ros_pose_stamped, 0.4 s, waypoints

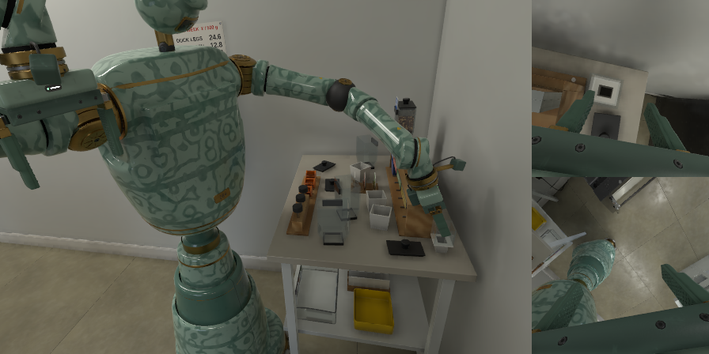R 250 -341 456, 0 0 -100, 0 -100 0, 110. L 648 271 108, 39 16 -91, 38 -92 1, 70. Base. Camera 730 -490 610, -58 68 -45, 79 61 -10
right_pose: {position: {x: 0.2500, y: -0.3413, z: 0.4556}, orientation: {x: -1.000, y: 0.001, z: 0.002, w: 0.001}}
right_gripper: {position: 0.1100}
left_pose: {position: {x: 0.6478, y: 0.2712, z: 0.1081}, orientation: {x: -0.958, y: -0.190, z: -0.212, w: 0.039}}
left_gripper: {position: 0.0704}
base: {forward: 0.0000, left: 0.0000, turn_left: 0.000}

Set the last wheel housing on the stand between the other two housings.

right_pose: {position: {x: 0.2498, y: -0.3411, z: 0.4556}, orientation: {x: -1.000, y: 0.001, z: 0.002, w: 0.001}}
left_pose: {position: {x: 0.6622, y: 0.2789, z: 0.0756}, orientation: {x: -0.958, y: -0.186, z: -0.213, w: 0.041}}
left_gripper: {position: 0.0089}
base: {forward: -0.0001, left: -0.0001, turn_left: 0.000}
